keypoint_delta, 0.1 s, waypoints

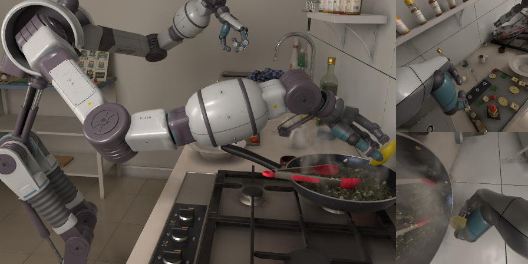R 432 327 848, 70 57 -42, 52 -1 85, 37, tips 22 26 154, 30 82 155, 5 83 155. L 148 186 1613, -7 99 -16, -90 0 44, 7, tips 24 -38 133, 26 -78 135, 9 -54 93. Base. Camera 480, 0 32 95, 100 0 0

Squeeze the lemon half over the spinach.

R494500515507500512492500486t504543486i499473491m501484494 L499499500497501501505501498t500500500i500500500m500500500 B501500500
